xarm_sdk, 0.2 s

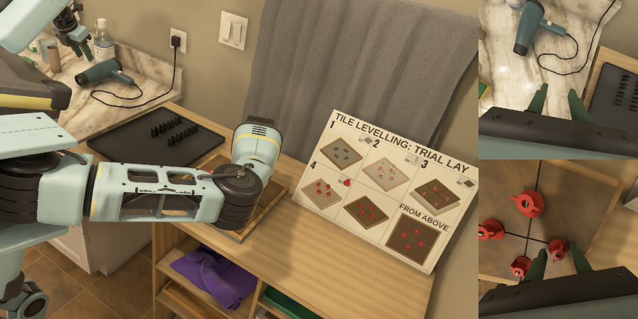R 594 -290 53, 0 0 -100, 61 -79 0, 44. L 539 446 217, 41 11 -90, 26 -97 0, 40. Base. Camera -92 -742 752, 66 48 -59, 66 -74 13
right.set_servo_cartesian([594.2, -289.6, 53.5, 180.0, 0.0, 37.4])
right.set_gripper_position(342)
left.set_servo_cartesian([539.5, 445.9, 217.1, -179.9, -25.3, 14.9])
left.set_gripper_position(307)
base.move(0.0, 0.0, 0.0)

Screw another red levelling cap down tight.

right.set_servo_cartesian([594.1, -289.6, 53.4, 180.0, 0.0, 66.4])
